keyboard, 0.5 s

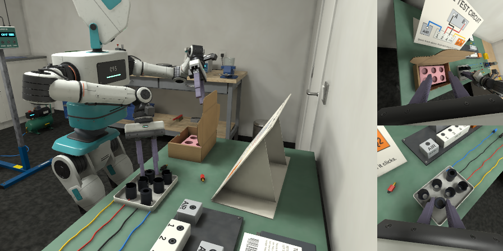R -129 437 762, 13 90 -43, -95 0 -30, 34. L 54 270 1119, 6 72 -69, -31 -64 -70, 52. Base. Camera 479, 0 33 94, 100 0 0

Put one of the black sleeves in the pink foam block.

R> d4 r52 w7 i3 l2 x10 L> a11 r17 s36 k12 q3 j16 x1
